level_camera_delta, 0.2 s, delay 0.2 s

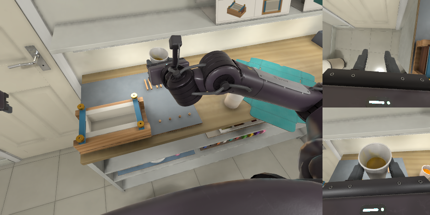R -9 332 430, -30 34 89, 95 0 32, 53. L -501 397 278, -35 87 34, 92 26 29, 39. Base. Head -16 54. Camera 654, 0 81 59, 100 0 0

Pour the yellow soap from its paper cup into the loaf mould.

R501500500500500500499 L501499500500500500500 B500508500
